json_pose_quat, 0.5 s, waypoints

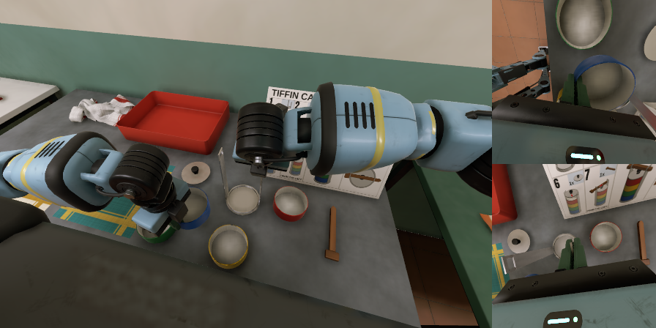R 472 50 192, 47 0 -88, 0 -100 0, 3. L 303 229 112, 1 1 -100, 98 -17 0, 3. Base. Head 14 50. Camera 161 19 564, 62 16 -77, 24 -97 0
{"right": {"position": [0.472, 0.050, 0.192], "rotation": [0.002, 0.970, 0.002, 0.242], "gripper": 0.003}, "left": {"position": [0.303, 0.229, 0.112], "rotation": [0.001, -0.766, -0.643, -0.005], "gripper": 0.003}, "base": [0.000, 0.000, 0.000], "head": [0.244, 0.873]}

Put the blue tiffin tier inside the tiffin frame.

{"right": {"position": [0.472, 0.050, 0.190], "rotation": [0.000, 0.971, 0.002, 0.239], "gripper": 0.000}, "left": {"position": [0.303, 0.229, 0.113], "rotation": [0.000, -0.766, -0.643, -0.005], "gripper": 0.000}, "head": [0.243, 0.872]}
